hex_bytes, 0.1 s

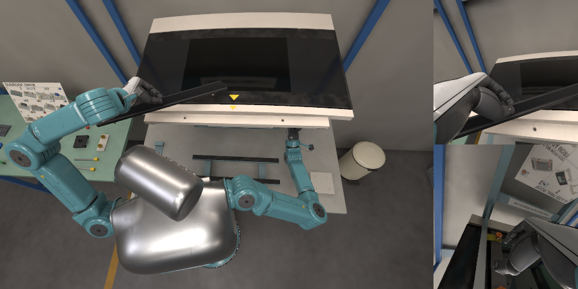R 302 816 545, 25 -92 29, -39 18 90, 28, tips 15 17 124, 15 77 125, 6 43 74. L -228 534 428, 49 85 20, 37 1 -93, 1, tips 15 -38 124, 21 -52 125, 4 -55 125. Base. Camera 1336, -7 90 43, 100 8 0

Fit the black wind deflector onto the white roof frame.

800800800800800800B4F8008008008008008008008008008DB8808A17967FD892FFF800800800800800800800800800800800800
